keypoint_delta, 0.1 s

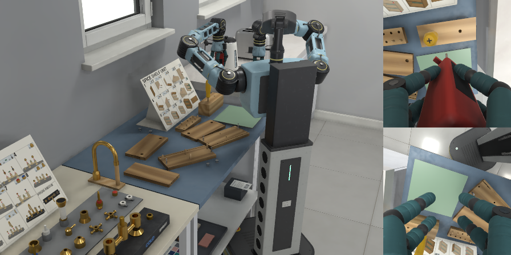R 341 749 2255, 0 100 0, -14 0 -99, 29, tips 19 -23 131, 19 23 131, -19 23 131, -19 -23 131. L 148 765 2402, 5 100 -1, 59 -2 81, 15, tips 21 16 129, 19 -15 129, -19 -15 129, -19 19 131. Base. Camera 1869, 0 43 90, 100 0 0

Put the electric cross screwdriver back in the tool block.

R500500500501500504500500496t500500500i500500500m500500500r500500500 L491504536494501482502501517t498476488i500537476m500537475r500459474 B500500500
